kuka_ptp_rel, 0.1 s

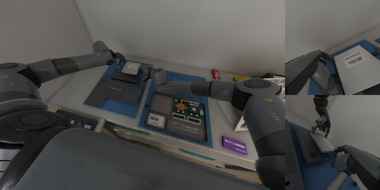R joints 75 29 -98 88 9 -35 92, 613 142 39, 26 20 -94, 77 55 33, 0, tips 35 77 94, 30 110 120, 6 40 65, -13 38 60. L joints 44 75 -58 98 61 -41 53, 653 334 60, 1 -21 -98, -99 -11 1, 55, tips 16 3 124, 28 -94 125, 6 -44 75, -13 -40 67. Torso joints 634. Base. Head 15 57. Camera 119 20 556, 53 15 -84, 27 -96 0

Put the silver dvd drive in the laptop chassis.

R: PTP_REL {A1 -0.38, A2 2.08, A3 -0.21, A4 2.77, A5 -1.21, A6 -0.73, A7 0.63}
L: PTP_REL {A1 -0.76, A2 0.49, A3 0.14, A4 2.18, A5 -1.93, A6 -0.43, A7 2.37}
L: GRIP(54.2)
